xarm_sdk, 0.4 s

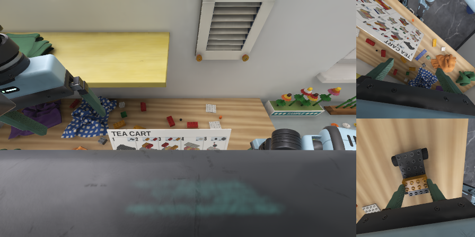R 254 -329 63, 0 1 -100, -100 -1 0, 57. L 258 233 403, 0 -1 -100, -40 92 -1, 110. Base. Head 0 57. Camera 119 0 621, 55 0 -84, 0 -100 0
right.set_servo_cartesian([254.0, -329.5, 62.9, 180.0, 0.6, -89.7])
right.set_gripper_position(438)
left.set_servo_cartesian([258.5, 233.1, 402.9, -179.7, -0.1, -156.5])
left.set_gripper_position(850)
base.move(0.0, 0.0, 0.0)
head.move(0.0, 57.0)

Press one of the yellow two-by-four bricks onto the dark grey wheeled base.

right.set_servo_cartesian([254.1, -329.3, 62.9, 180.0, 0.7, -89.7])
right.set_gripper_position(515)
left.set_servo_cartesian([258.4, 233.0, 402.8, -179.7, -0.1, -156.5])
head.move(0.1, 56.8)
